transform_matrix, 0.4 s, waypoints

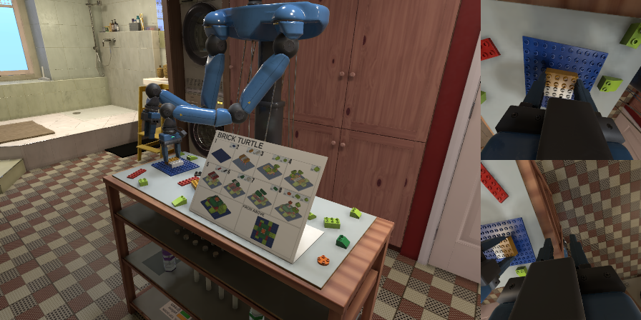R 473 -319 126, 19 -5 -98, -9 -100 3, 35. L 473 -144 51, 0 0 -100, -100 9 0, 57. Base. Camera 1271 968 554, -71 -60 -36, -65 76 0
right matrix: 0.977 -0.092 0.192 0.473 -0.084 -0.995 -0.047 -0.319 0.195 0.030 -0.980 0.126; gripper: 0.035
left matrix: -0.090 -0.996 0.000 0.473 -0.996 0.090 0.000 -0.144 0.000 0.000 -1.000 0.051; gripper: 0.057
base: 0.000 0.000 0.000

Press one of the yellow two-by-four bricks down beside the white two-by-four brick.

right matrix: 0.977 -0.092 0.192 0.473 -0.084 -0.995 -0.048 -0.319 0.195 0.030 -0.980 0.126
left matrix: -0.090 -0.996 0.001 0.471 -0.996 0.090 0.000 -0.143 0.000 -0.001 -1.000 0.037; gripper: 0.045
